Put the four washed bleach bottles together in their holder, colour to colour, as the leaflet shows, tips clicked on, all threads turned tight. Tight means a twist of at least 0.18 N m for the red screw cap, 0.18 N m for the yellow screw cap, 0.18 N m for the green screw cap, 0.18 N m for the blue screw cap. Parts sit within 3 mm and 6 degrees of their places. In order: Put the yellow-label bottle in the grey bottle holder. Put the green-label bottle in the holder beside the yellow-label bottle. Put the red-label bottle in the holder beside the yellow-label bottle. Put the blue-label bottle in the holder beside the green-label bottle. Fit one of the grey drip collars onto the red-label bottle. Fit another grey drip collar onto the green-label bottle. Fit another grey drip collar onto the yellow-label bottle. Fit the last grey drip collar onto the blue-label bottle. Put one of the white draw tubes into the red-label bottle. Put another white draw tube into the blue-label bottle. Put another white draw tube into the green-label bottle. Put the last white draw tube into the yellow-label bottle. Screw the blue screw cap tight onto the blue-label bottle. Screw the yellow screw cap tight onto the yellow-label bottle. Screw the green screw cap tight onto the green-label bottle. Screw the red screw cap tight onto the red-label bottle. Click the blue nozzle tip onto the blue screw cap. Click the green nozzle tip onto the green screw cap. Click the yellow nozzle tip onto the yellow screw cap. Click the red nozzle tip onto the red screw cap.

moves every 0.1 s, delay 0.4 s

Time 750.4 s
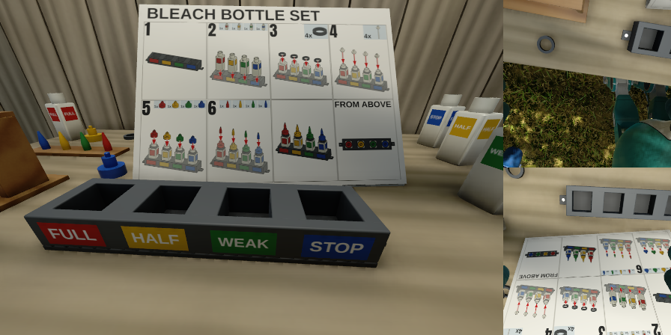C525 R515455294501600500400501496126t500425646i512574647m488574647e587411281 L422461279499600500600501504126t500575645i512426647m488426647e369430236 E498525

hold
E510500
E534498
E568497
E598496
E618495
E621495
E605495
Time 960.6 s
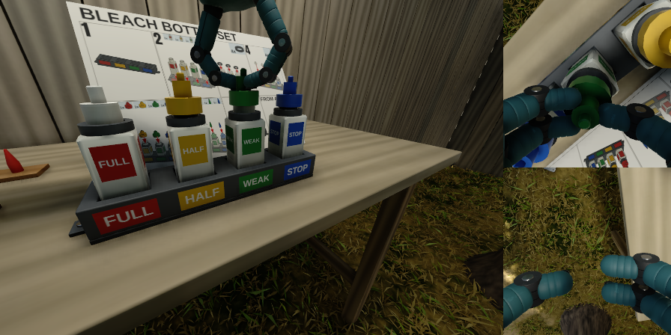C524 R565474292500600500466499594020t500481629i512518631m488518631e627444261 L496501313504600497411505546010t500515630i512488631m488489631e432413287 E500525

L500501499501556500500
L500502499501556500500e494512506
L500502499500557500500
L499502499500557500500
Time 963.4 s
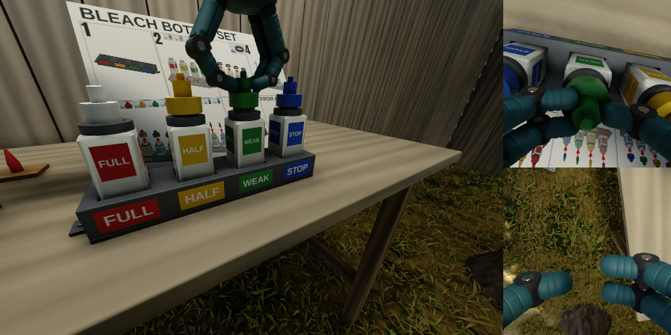C524 R565474292500600500466499594020t500481629i512518631m488518631e627444261 L496502313500600500420500440017t500519630i512484631m488486630e423443300 E500525

L500500501500497500500
L500498501500486500500
L500496502500472500500t500499500
L500496502500458500500e502489497
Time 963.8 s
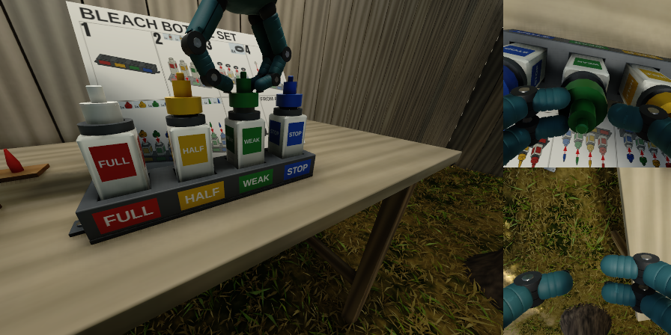C524 R565474292500600500466499594020t500481629i512518631m488518631e627444261 L496502313500600500420500440027t500524630i512480631m488479630e423443300 E500525

L500498501500449501500
L501499500500445501500
L501500499500444500500
L500501500500444500500e500491497
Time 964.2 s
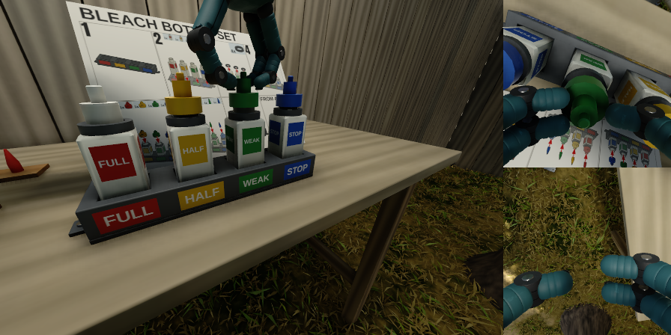C524 R565474292500600500466499594020t500481629i512518631m488518631e627444261 L496501314500600500448500415026t500522630i512479631m488480630e423440299 E500525

L500500500500444500500
L501500500500444500500e502488496
L501500501500444500500
L500500501500443500500
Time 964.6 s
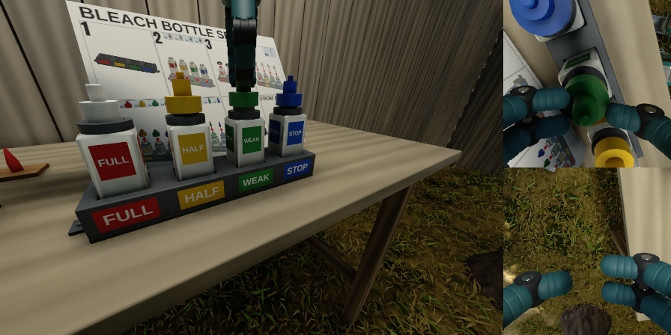C524 R565474292500600501466499594020t500481629i512518631m488518631e627444261 L496500314500600500527500404025t500522630i512479631m488480630e424437298 E500525

L500500500500443500500e503489496
L500500500500444500500
L500499500499445500500
L500500501499444500500e504487495
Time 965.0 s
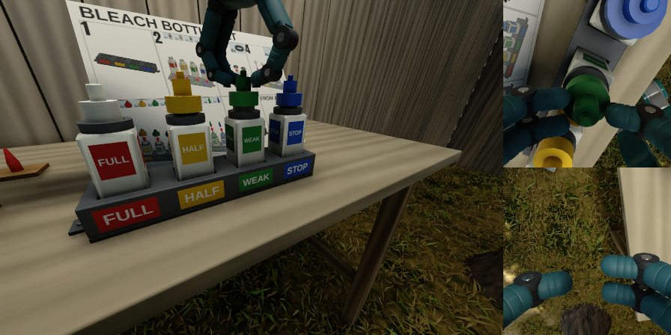C524 R565474292500600500466499594020t500481629i512518631m488518631e627444261 L496500314500600500590500456025t500522630i512479631m488480630e425432297 E500525

L500500501500444500500
L500499501500444501500
L499501500500444500500
L499500501500444500500t500497498i500502499m500502499
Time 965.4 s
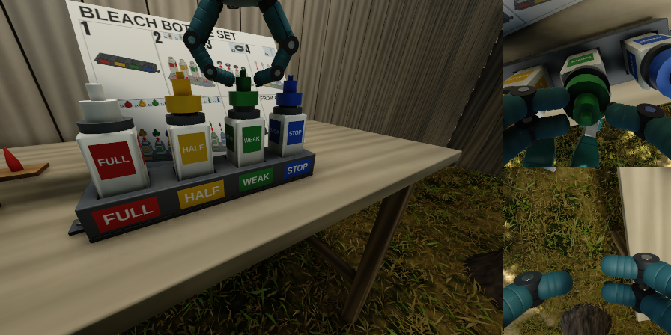C524 R565474292500600501466499594020t500481629i512518631m488518631e627444261 L496501314500600500593500537025t500522630i512479631m488480630e426427295 E500525

L500499501500444500500t500497500i500502500m500502500e506486493
L500500500500443500500t500497498i500503499m500502499
L500500500500444500500t500494497i500505498m500504498
L499500500500445500500t500500499i500501500m500501500e508486492
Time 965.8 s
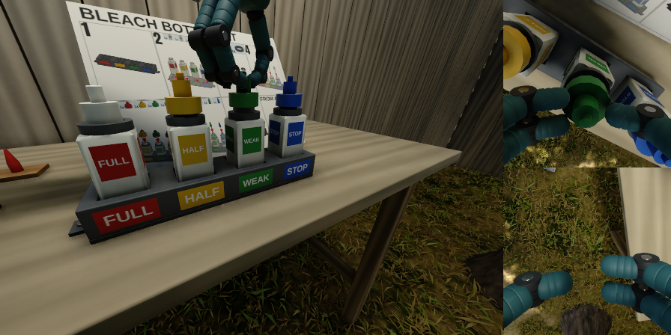C524 R565474292500600500466500594020t500481629i512518631m488518631e627444261 L496501314500600500535500594025t500522629i512480630m488480630e428423292 E500525

L499500500500444500500t500498500i500502500m500502500
L500500500500444500500t500498503i500503502m500503502
L500501500500445500500t500497502i500504501
L500501500500453500500t500497501i500504501m500504501e511487491
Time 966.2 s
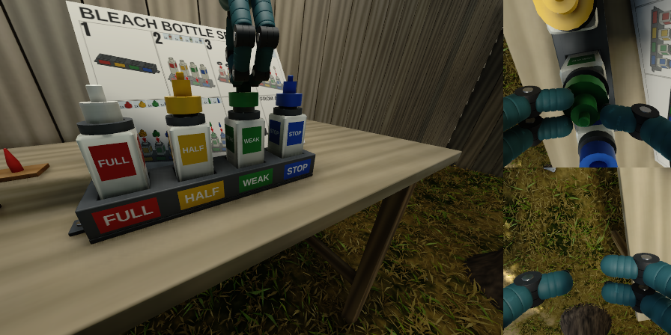C524 R565474292500600500466499594020t500481629i512518631m488518631e627444261 L496501314500600500453500588016t500517627i512484629m488483629e431416289 E500525

L499501500500464500500t500501500i500500499m500502500
L500500500500480500500t500498498i500501499m500503498
Lt500494496i500504498m500505497
L500500500500499499500t500493496i500505498m500505497
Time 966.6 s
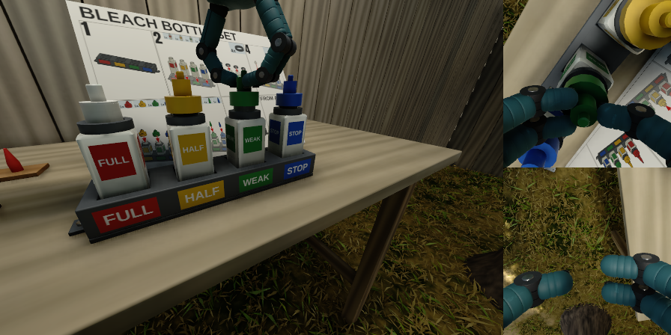C524 R565474292500600500466499594020t500481629i512518631m488518631e627444261 L496501314500600500404500530013t500515630i512486631m488485631e435410285 E500525

Lt500495498m500504498
L499500500t500495498m500505498
hold
hold
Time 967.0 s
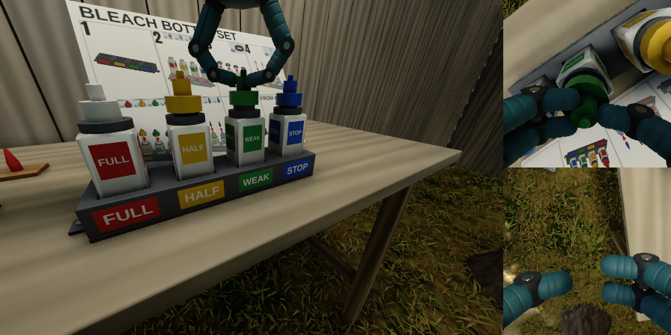C524 R565474292500600500466499594020t500481629i512518631m488518631e627444261 L496501314500600500401500512011t500515629i512487630m488486630e436409284 E500525

hold
hold
L499500500
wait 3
L500500500500514501500
L500500500500530501500
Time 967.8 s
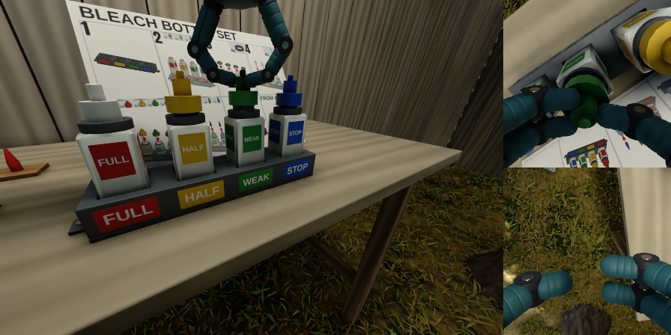C524 R565474292500600500466499594020t500481629i512518631m488518631e627444261 L495501314501600500401501512011t500515629i512487630m488486631e436409284 E500525

L500500500500543500500
L500501500500551500500
L501501500500556500500
L501501500500556501500t500494497m500505497e494513508
L500501500500557500500
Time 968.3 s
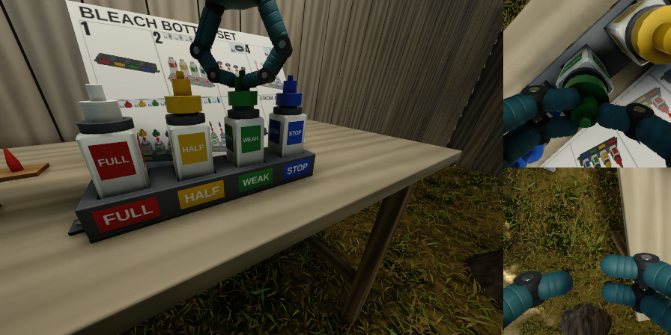C524 R565474292500600501466499594020t500481629i512518631m488518631e627444261 L495501314500600500408500540011t500515629i512486630m488487631e433412287 E500525

L500500500500557500500t500495497
L500501500500556500500e495511506
L501501500501556500500
L501501500501557500500
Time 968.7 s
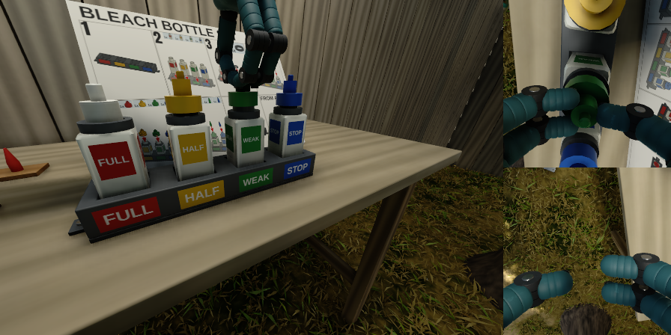C524 R565474292500600500466499594020t500481629i512518631m488518631e627444261 L496501314500600500467500594011t500515629i512486630m488487630e430419290 E500525

L500501500500557500500
L500500500500557500500e495512505
L500500500500557500500m500504498
L500501499500556500500
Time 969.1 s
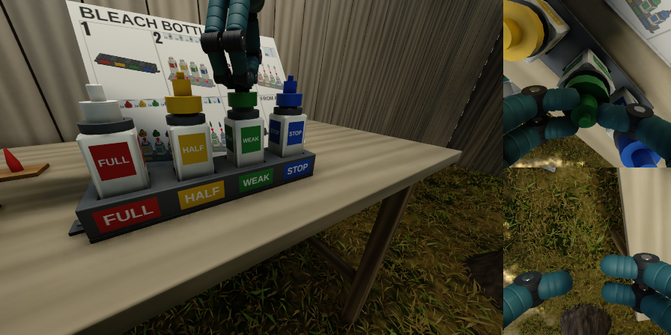C524 R565474292500600501466499594020t500481629i512518631m488518631e627444261 L496501314500600500548500587011t500515629i512486630m488487630e427424293 E500525

L500501499500557499500e497510504
L500501499500557499500
L500501499500557499500
L500501499500556500500e496510503
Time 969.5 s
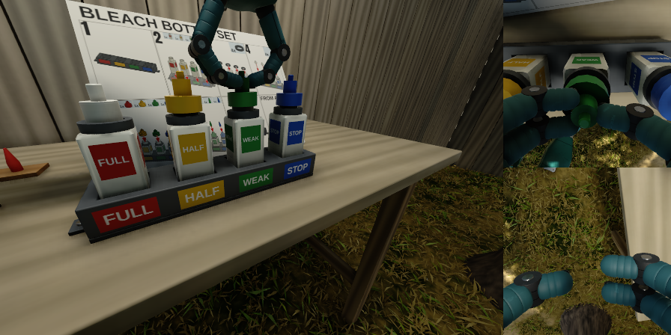C524 R565474292500600500466499594020t500481629i512518631m488518631e627444261 L496501314499600500598501521011t500515629i512486630m488487630e426430296 E500525

L500501500500557500500
L500501499500557500500
L500501499500557499500t500494497e496508502
L499501499500557499500
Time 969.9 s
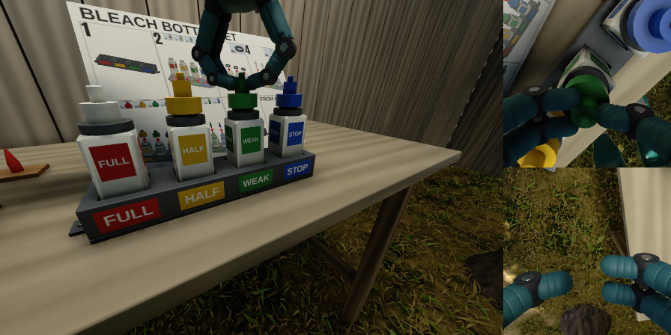C524 R565474292500600500466499594020t500481629i512518631m488518631e627444261 L496501314500600500581500441011t500515629i512486630m488487630e424434297 E500525

L499501500500557500500m500505497
L500501500500556500500
L500501500499556500500t500495498m500504498e499508502
L499501500500547500500t500498499i500502499m500501499
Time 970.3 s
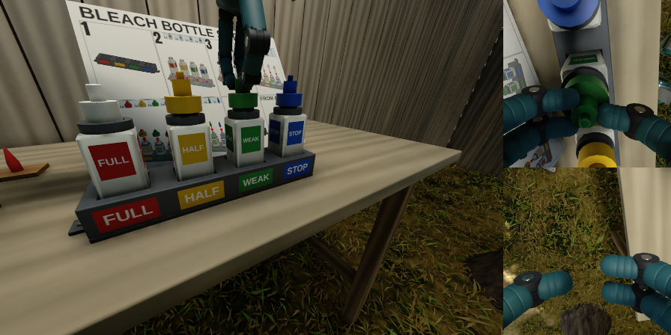C524 R565474292500600501466499594020t500481629i512518631m488518631e627444261 L496501313500600500510500400011t500515629i512486630m488487630e423438298 E500525

L499500500500537500500t500501500i500499500m500499500
L499500500500521500500t500502500i500498500m500498500
Lt500504500i500497500m500496500
Lt500505500i500496500m500495500
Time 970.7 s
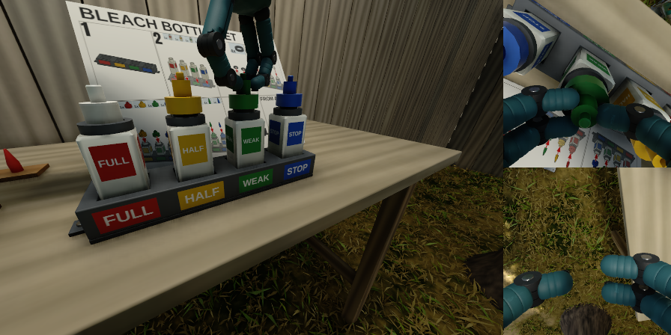C524 R565474292500600500466500594020t500481629i512518631m488518631e627444261 L495501314500600500434500425011t500515629i512486630m488487630e423442299 E500525

Li500495500m500495500
Lt500503500
Li500498500
L501500500500498500500t500503500i500497500m500497500
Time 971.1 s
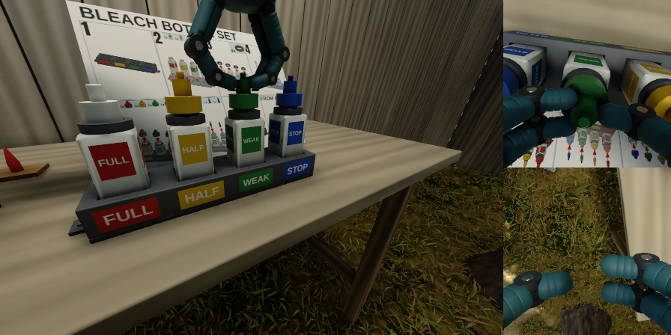C524 R565474292500600501466499594020t500481629i512518631m488518631e627444261 L495501314500600500417500445017t500518629i512484630m488484630e423443300 E500525

L502500500500487500500t500510501i500490500m500490500
L503499500500474500500
L503499500500461500500i500493500e502492498
L501500500499453500500t500503500
